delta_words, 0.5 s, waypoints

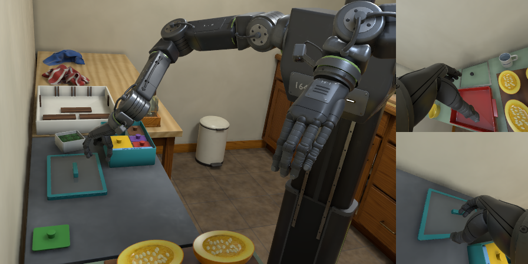R -234 549 1000, -1 100 -1, -98 -1 21, 46, tips 12 10 105, 20 68 105, 5 68 106, -8 34 55, -17 33 50. L 172 235 492, 0 100 0, 62 0 79, 81, tips 13 10 103, 18 -89 104, 3 -90 105, -11 -90 102, -24 -88 86. Base. Camera 1511, 5 40 92, 99 -12 0

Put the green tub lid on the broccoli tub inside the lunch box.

R left 32 down 1 near 175 tipaway 1 ccw 38 open 1t500500500i500500500m500500500l500500500 L right 0 B500500500
